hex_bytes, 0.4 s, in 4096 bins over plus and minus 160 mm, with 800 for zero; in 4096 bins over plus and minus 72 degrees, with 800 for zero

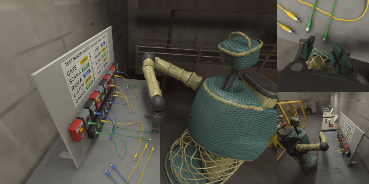R 139 763 636, 2 100 0, 10 0 99, 58. Base. Camera 831, 1 58 81, 100 -2 0

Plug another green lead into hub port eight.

9F97C17258087C27FF666800800800
